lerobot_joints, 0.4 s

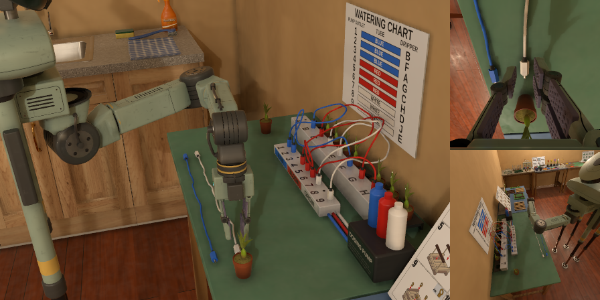R joints -11 97 82 117 -100 -90 0, 506 -334 54, -2 -5 -100, 96 -29 -1, 24. Torso joints 603. Base. Camera 133 -1215 720, 34 83 -44, 91 -41 -6
{"j1.pos": -10.8, "j2.pos": 97.4, "j3.pos": 82.3, "j4.pos": 116.9, "j5.pos": -100.4, "j6.pos": -90.3, "j7.pos": 0.2, "grip.pos": 20, "t1.pos": 602.6, "forward.pos": 0.0, "left.pos": 0.0, "turn_left.pos": 0.0}

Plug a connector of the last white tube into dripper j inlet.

{"j1.pos": -10.7, "j2.pos": 95.2, "j3.pos": 85.9, "j4.pos": 117.9, "j5.pos": -96.6, "j6.pos": -89.2, "j7.pos": -0.5, "grip.pos": 20, "t1.pos": 602.5, "forward.pos": -0.1, "left.pos": 0.0, "turn_left.pos": 0.0}
